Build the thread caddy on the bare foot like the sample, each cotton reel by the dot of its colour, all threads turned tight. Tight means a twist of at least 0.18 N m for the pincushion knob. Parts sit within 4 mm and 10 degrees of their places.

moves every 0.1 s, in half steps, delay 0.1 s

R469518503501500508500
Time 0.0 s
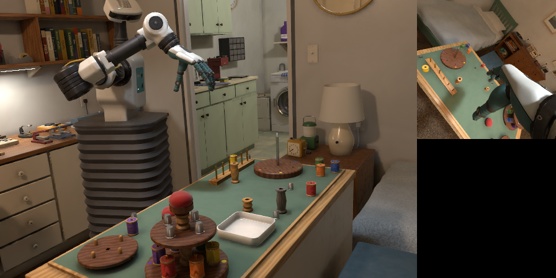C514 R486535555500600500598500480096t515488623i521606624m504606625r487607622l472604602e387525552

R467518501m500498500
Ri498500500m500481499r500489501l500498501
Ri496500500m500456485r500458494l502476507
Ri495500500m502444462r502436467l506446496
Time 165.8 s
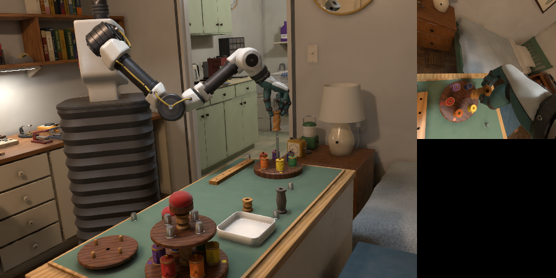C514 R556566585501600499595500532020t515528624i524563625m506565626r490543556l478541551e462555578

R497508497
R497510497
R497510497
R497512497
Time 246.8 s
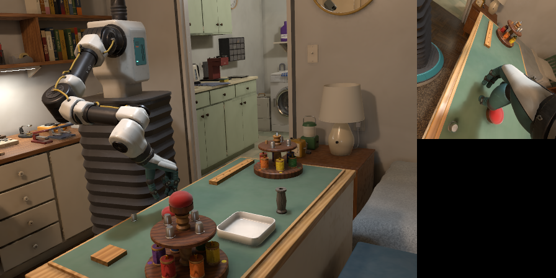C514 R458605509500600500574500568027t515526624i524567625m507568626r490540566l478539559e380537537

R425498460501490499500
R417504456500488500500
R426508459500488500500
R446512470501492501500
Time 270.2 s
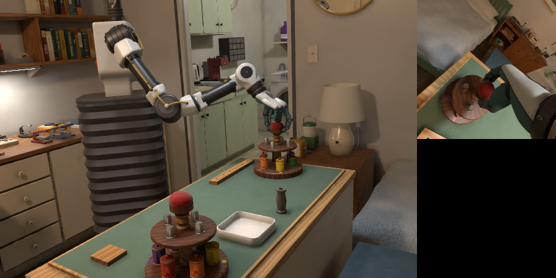C514 R556579585501600501577500436041t515519624i525574625m507575625r490542556l478542551e460559602

R497504497501624502500t504528492i498486497
R497504497499618502500t501514497i499493499m500493498
R497504497499610502500t499500500i500501500m500501500
R495504497498600501500t499498500i500503500m500503500
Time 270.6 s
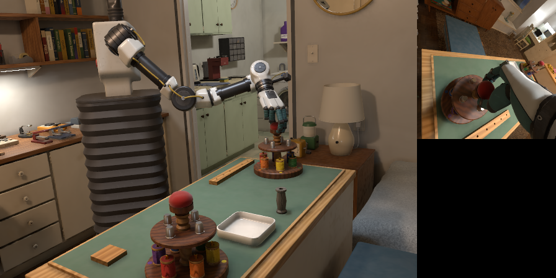C514 R557579585500600500508500400043t515517624i525575625m507576625r490542556l478542551e474549616

R495504497500586500500t500496500i500505500m500504500
R493502498500572500500t501492500i500508500m500508500r500499502l500499502
R493500498502544499500i499507500r500499504l500499503
R493500498502516499500t500496500i499504500m500503500r500497505l501498506
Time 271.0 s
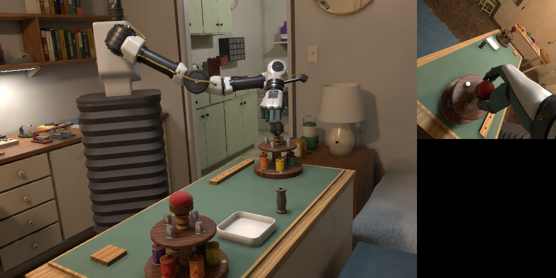C514 R557579585500600500461500408057t515511624i525583625m507583625r490542558l478541552e485534619

R495502497500478500500i499500500r500499506l501499503
R497500497500448500500t500501500l501498504
R495504497500422500500r500501503l501499503
R494502495502410499500t500501500r500500502
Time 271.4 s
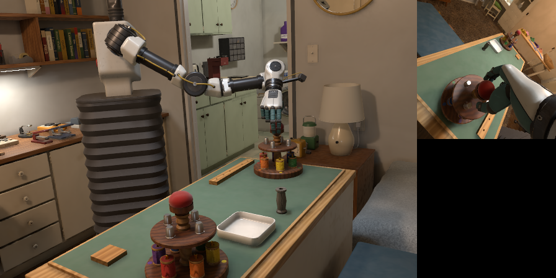C514 R557579585500600500488500401058t515510624i524583625m507583625r490540564l479539558e479544618

R494504495502400499500r500500502l500500502
R496504495502392499500
R497504497499386498500r500500501
R497502497499384498500
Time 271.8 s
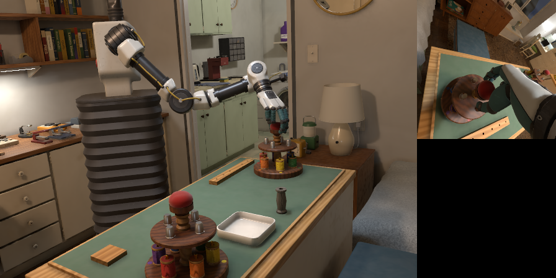C514 R556579585500600500556500417058t515510624i524583625m507583625r490540566l479539559e464557609

R496502495500384500500
R496502495500382500500
R496502495502384499500
R496502495502382499500
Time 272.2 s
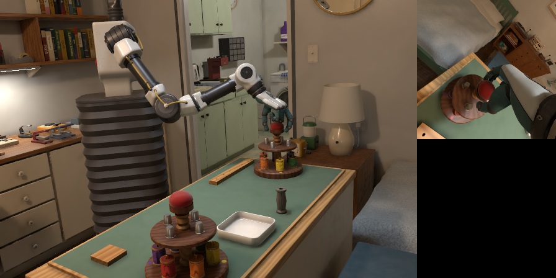C514 R556579585500600499598500480058t515510624i524583625m507583625r490540566l479539559e455557591

R498502494502386499500
R498504494502390499500
R498502494504394501500
R498500494502396501500
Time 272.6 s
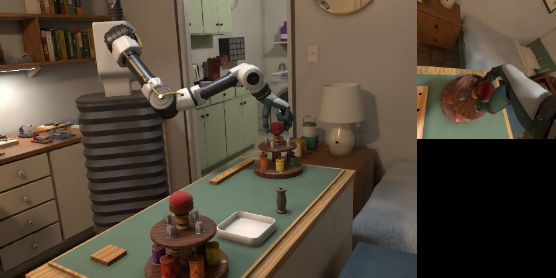C514 R556580585500600499585501552058t515510624i524583625m507583625r490540566l479539559e458548580

R498500494502398501500t500505500i500495500m500495500
R497502497502410499500
R498500499502424499500t500505500i500495500m500495500
R496502499502446499500t500504500i500495500m500495500
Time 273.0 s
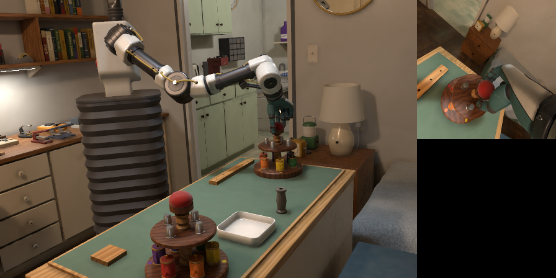C514 R556580584500600500540500592049t515515624i524578625m507579625r490540566l479539559e474535585

R495502497500464500500t500504500i500495500m500495500
R493504498500482500500t500504500i500495500m500495500
Rt500505499i500497499m500497499
Rt501517497i499492499m499493498r500500498l500500498
